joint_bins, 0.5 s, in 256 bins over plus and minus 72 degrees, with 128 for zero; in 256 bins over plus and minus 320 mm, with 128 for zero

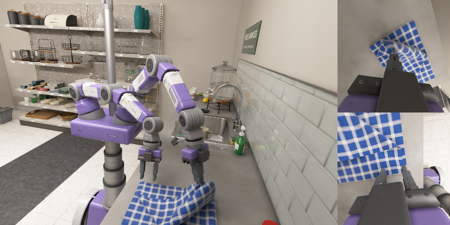R joints -65 94 -10 37 -16 59 68, 369 377 54, 31 2 -95, 6 -100 0, 45. L joints 29 33 -19 81 -12 40 17, 424 588 138, 13 23 -97, 81 -59 -3, 3. Torso joints 335. Camera 990 581 584, -92 -19 -34, -22 97 5

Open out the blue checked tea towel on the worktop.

129 136 128 121 128 126 129 121 128 128 128 128 128 128 128 8 128
